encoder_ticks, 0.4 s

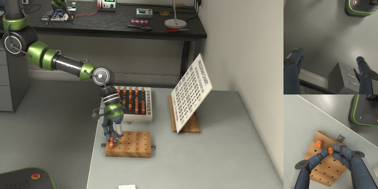R joints 41 -3 84 -30 -51 -131, 361 -521 48, 0 0 -100, -21 98 0, 6, tips 0 -12 145, 12 11 146, -12 11 146. L joints 41 33 50 -27 -113 -45, 442 593 138, 0 0 -100, -100 0 0, 126, tips 0 75 145, 12 -74 147, -12 -74 147. Torso joints 845. Base. Camera -85 -1660 895, 39 79 -47, 91 -41 5
2517,2016,3006,1712,1463,561,6,0,-12,145,12,11,146,-12,11,146,2512,2420,2620,1740,763,1539,126,0,75,145,12,-74,147,-12,-74,147,845,0,0,2048

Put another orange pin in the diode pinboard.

2504,2002,3094,1731,1391,532,0,0,4,137,12,-4,139,-12,-1,141,2512,2420,2619,1740,764,1539,126,0,75,145,12,-74,147,-12,-74,147,845,0,0,2048
